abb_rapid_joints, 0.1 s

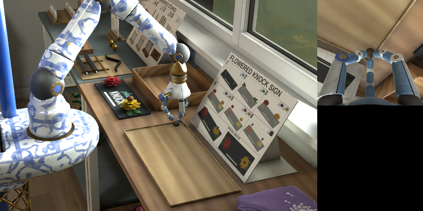R joints -30 39 -42 105 34 49 -118, 517 -16 37, 0 0 -100, 1 100 0, 17, tips 0 -17 145, 14 8 144, -14 8 144. Torso joints 473. Base. Camera -149 -1531 930, 32 83 -46, 93 -36 2
MoveAbsJ [-29.9,39.5,-42.3,104.7,34.0,49.5,-118.4], vmax, fine, tool0;
g_MoveTo 16.7;
Set_thumb [0.0,-17.1,144.8];
Set_index [14.1,8.1,144.4];
Set_middle [-13.5,7.9,144.3];
Set_torso [473.0];
Set_base [0.0,0.0,0.0];

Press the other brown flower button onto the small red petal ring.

MoveAbsJ [-30.2,40.4,-42.6,104.9,35.4,49.0,-119.4], vmax, fine, tool0;
g_MoveTo 13.5;
Set_thumb [0.0,-17.2,145.6];
Set_index [14.2,7.7,144.7];
Set_middle [-12.7,7.7,145.0];
